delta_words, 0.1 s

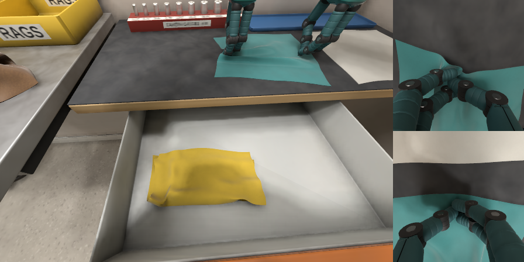R 283 172 357, 1 100 0, 7 0 -100, 0, tips 0 -9 144, 12 -1 145, -12 3 145. L 85 170 353, 1 100 -1, -8 2 100, 0, tips 0 -6 138, 12 -9 144, -12 4 141. Base. Head -4 58. Camera 1028, 0 85 53, 100 0 0

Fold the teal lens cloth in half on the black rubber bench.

R down 1 tipaway 0t500502502i500501501m500498502 L down 1 tipaway 0t500483487i500516492m500515491 B500500500 E500499
